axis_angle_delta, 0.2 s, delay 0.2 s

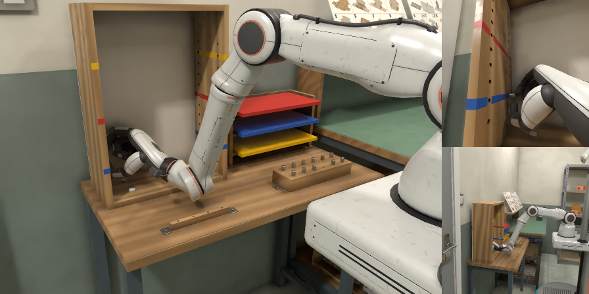R 811 344 91, 61 71 -36, 64 -17 75, 9, tips 24 45 154, 25 89 155, 9 61 105, -14 57 94, -30 56 84. Base. Camera -182 562 480, 80 -49 -35, -52 -85 0

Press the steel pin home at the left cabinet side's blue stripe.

position: 0.1 -0.7 0.0; gripper: 0.8; thumb: -0.1 0.0 0.0; index: 0.0 -0.3 0.4; middle: 0.0 0.0 0.0; ring: 0.0 0.0 -0.1; little: 0.1 0.0 0.0
base: 0.0 0.1 0.2
